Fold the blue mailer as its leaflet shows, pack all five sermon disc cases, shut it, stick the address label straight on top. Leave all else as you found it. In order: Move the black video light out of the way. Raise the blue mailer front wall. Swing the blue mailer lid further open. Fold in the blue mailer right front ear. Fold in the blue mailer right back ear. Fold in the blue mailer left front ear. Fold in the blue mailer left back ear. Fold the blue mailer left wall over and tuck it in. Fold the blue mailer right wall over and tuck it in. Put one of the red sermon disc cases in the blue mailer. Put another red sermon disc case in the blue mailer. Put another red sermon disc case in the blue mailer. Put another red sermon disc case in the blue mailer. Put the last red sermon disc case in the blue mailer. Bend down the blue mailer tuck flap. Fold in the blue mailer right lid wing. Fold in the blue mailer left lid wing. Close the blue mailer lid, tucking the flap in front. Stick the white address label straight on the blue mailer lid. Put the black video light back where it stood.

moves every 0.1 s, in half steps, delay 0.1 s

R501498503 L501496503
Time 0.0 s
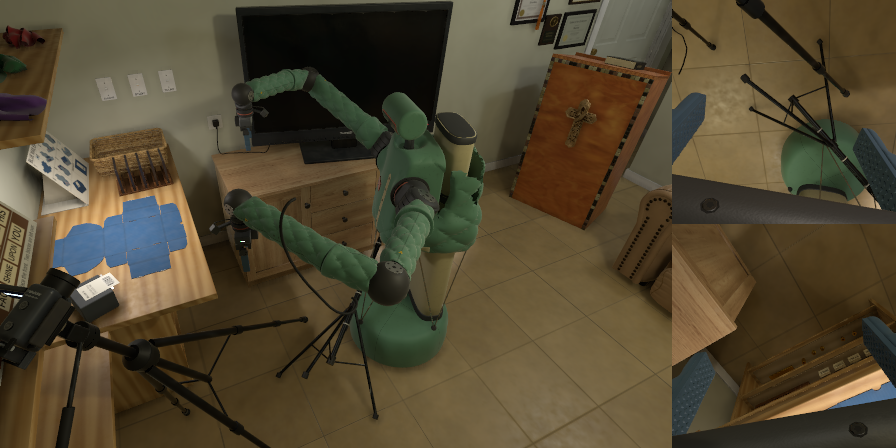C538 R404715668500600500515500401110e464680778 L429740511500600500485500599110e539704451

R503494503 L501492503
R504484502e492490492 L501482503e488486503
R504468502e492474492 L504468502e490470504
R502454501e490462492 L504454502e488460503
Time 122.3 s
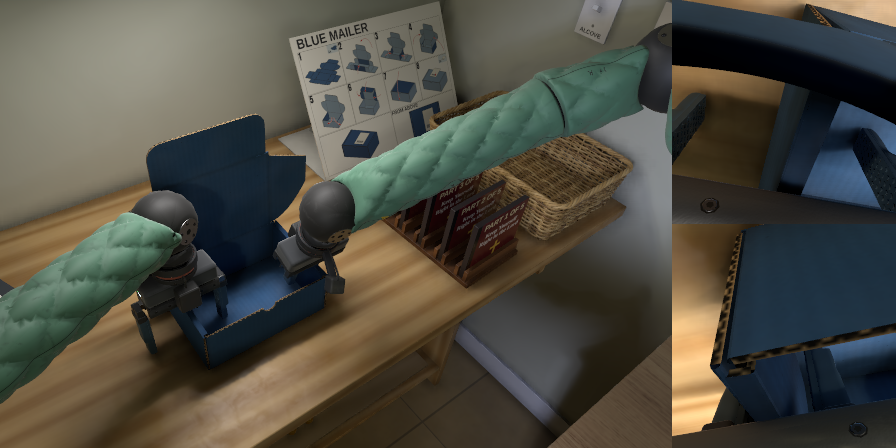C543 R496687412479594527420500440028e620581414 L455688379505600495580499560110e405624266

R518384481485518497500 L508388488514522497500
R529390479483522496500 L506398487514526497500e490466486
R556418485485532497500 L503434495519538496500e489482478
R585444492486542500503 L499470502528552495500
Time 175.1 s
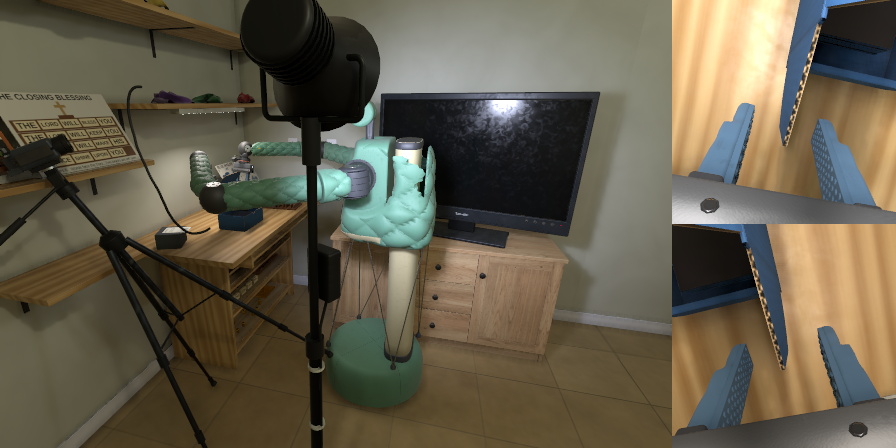C519 R361618771488596473404496528040e482571840 L340618695505595529596504473033e394582566

Le495508516
hold
hold
R502498499
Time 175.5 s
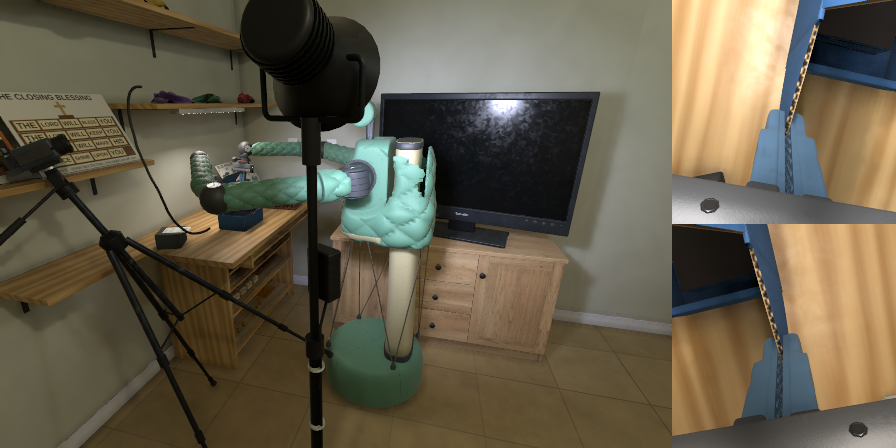C519 R361618771489596473404497528002e482571840 L340618696505596529596504473002e393583567

R504498499501504502500 L504496499500496500500
R511498496501518502500 L511496496501480502500
R518498492499536503500e511500507 L522498495503464501500
R523498488499544503500e513498508 L528498495503456501500
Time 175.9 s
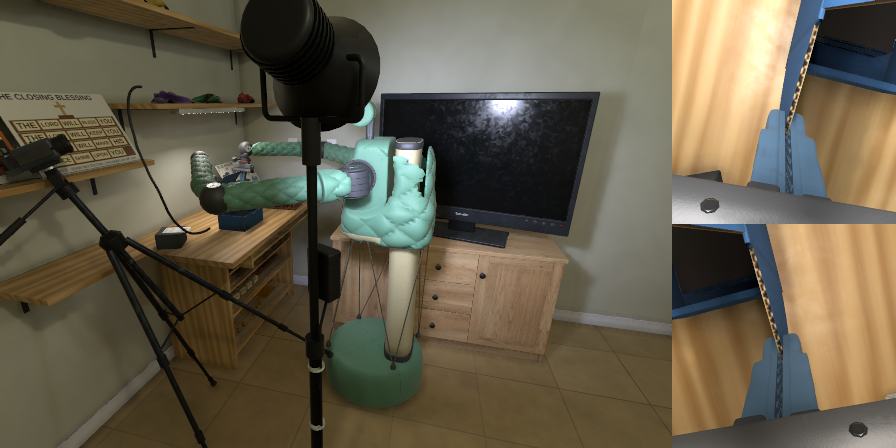C519 R362618771487596473405496532002e483571841 L340618695503595530598504478002e394582566

R525500485499548503500e513494506 L528498497502454499500
R522500484499548503500 L527498499502454499500e503504491
R522500484499546503500 L528498501503454501500e501498497
R522500482499546503500e503500501 L527498504504454501500e502496499
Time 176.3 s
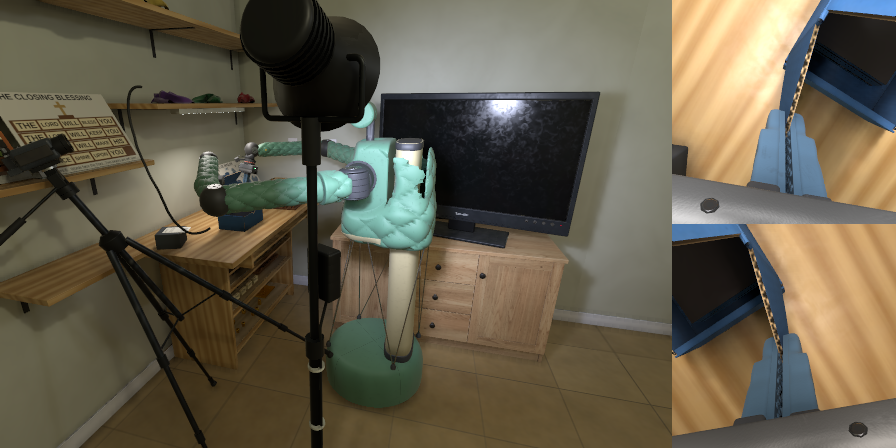C519 R366618769477595478421495561002e489569844 L346618695492595531599505510002e395582561

R521500480499544504500 L529502505505454503500
R520500477499546504500 L530500507505454503500
R518500477497546505500 L528500508505454503500
R517502475497546505500 L527500510505454503500
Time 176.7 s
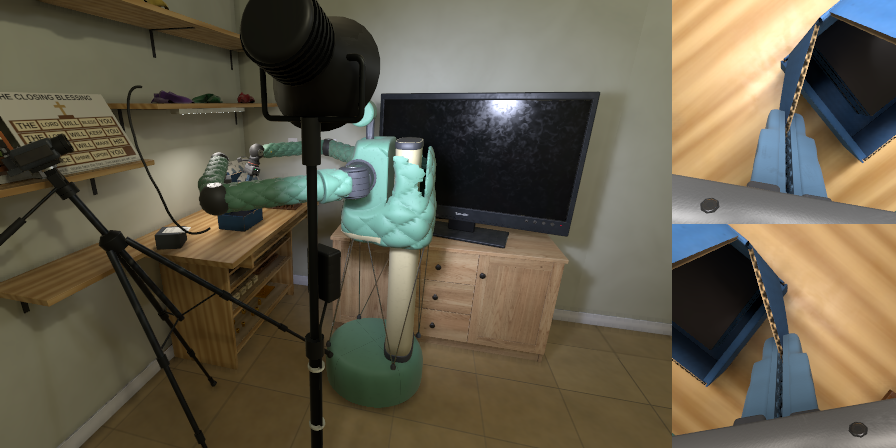C519 R370619765468594486445494583002e492568845 L351619696480594529590506543002e396581559

R515502476498544507500 L525500513506456504500
R515502474498546507500 L525502513508454504500
R514502472496544508500e477502487 L526502515508454504500e490506528
R511504471496544508500e472502484 L524502515508454506500e489508531
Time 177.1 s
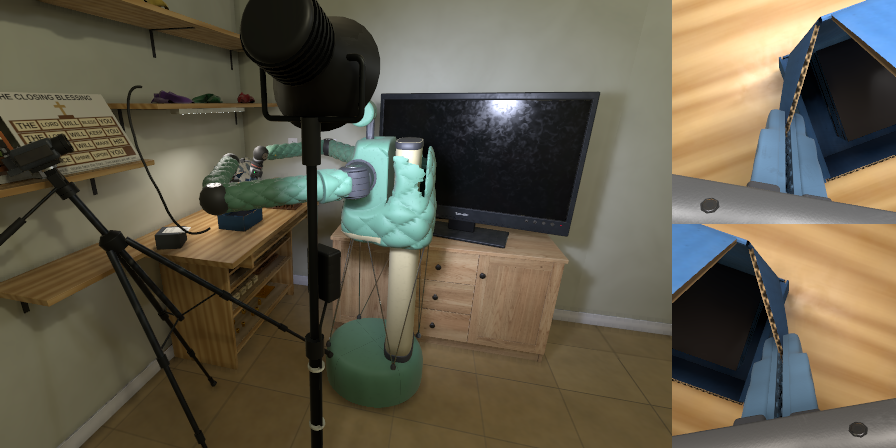C519 R373620760460592496476494597002e491567845 L356620699468592524571506571002e395582562

R510504472495544510500e469504483 L522502516510456505500e488508534
R508506472495546510500e467510482 L521504518510456505500
R506504473495546510500e464512480 L519504519510456505500
R506504473493544511500e460512475 L518504522513454506500
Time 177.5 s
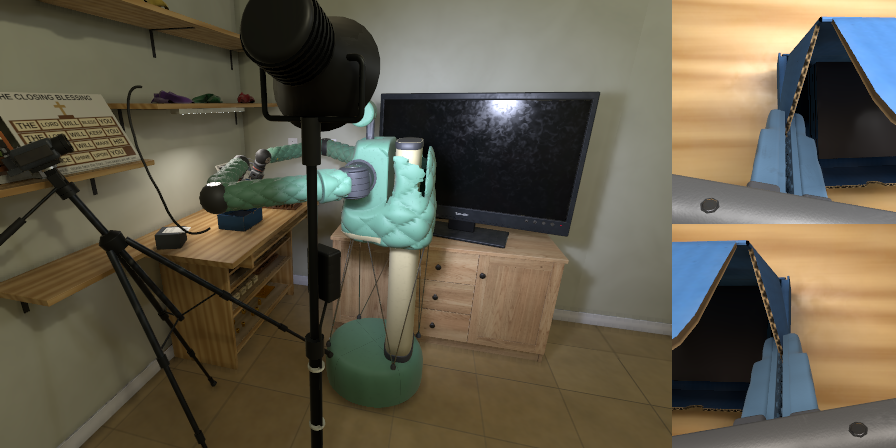C519 R375621755455589507509497600002e487567843 L360621702457589517544504590002e393582568

R504508475494540515500e466514480 L516506518513458508500
R512514479499526523500 L520514510513474519500
R521524487506510530500 L525522498512492530500
R527528491509502535500 L527526493511500534500
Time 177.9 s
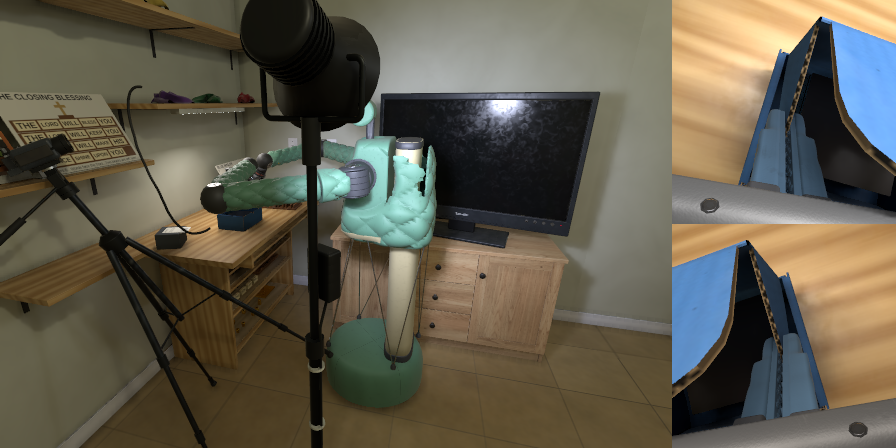C519 R376623750447583518536503593002e482569840 L364623706446583511517497599002e391585574

R525530492509500535500 L525528492509500535500
R519532494509500535500e508544504 L521532493510500537500e505526496
R517532494509500535500e505542503 L519532494509500535500e506540492
R513524496508500525500 L513522496508500525500e505538496
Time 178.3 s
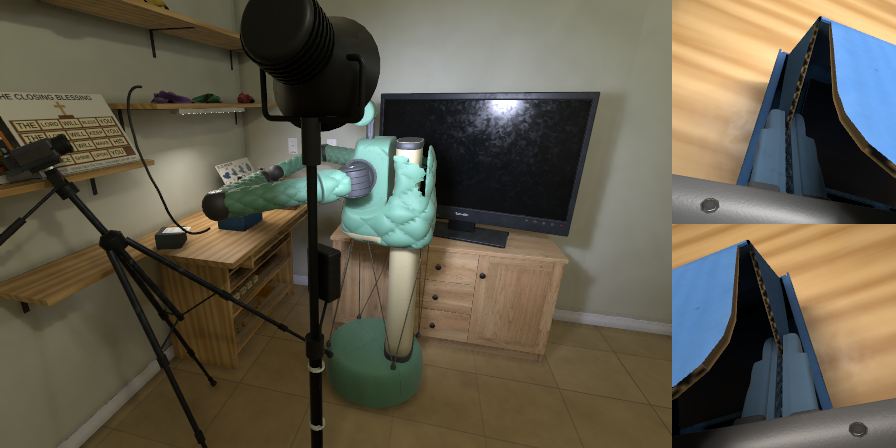C519 R380630749428565523535506593002e486577842 L368630705426565517517495598002e393591571

R507514496505500515500 L507514496505500515500
R505508496503500509500 L505508496503500509500
R504508492503500509500e487498492 L505508496503500509500
R503508484503498508500e467444482 L506508498503500508500
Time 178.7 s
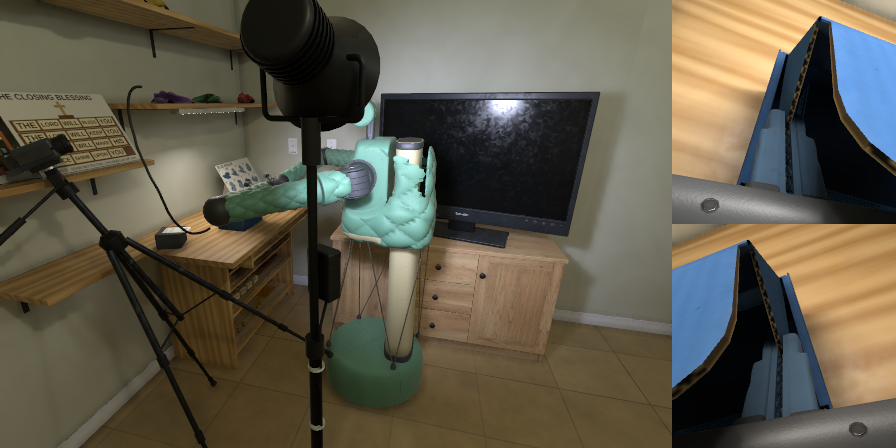C519 R382634748419553525534507594002e487582843 L370634705417552519518493598002e394596571

R503510484503498508500e454394471 L506508498503500508500
R506508494504498507500e454370463 L506508498503502508500
R506506504504498505500e472398472 L506504500500504506500
R504500505e486446484 L504500501
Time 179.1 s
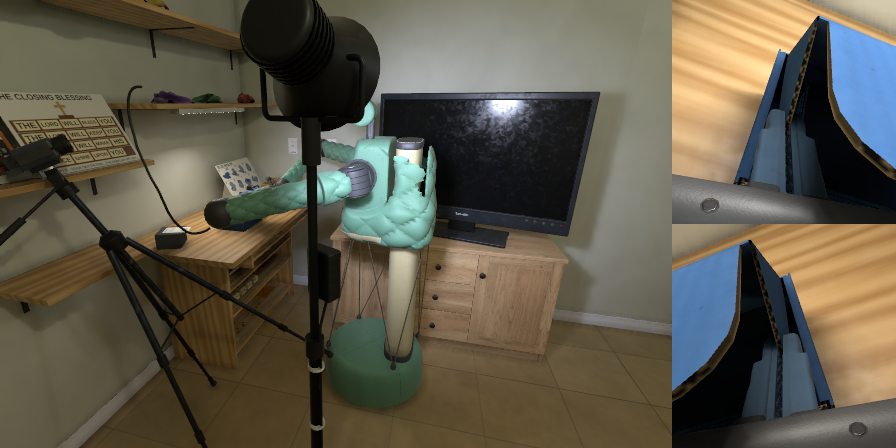C519 R382636747415546527534508594002e480565838 L370636704413546520518492598002e394599570

L504498501500502500500
L503498501
R503498501500502500516
R503498501502500499500
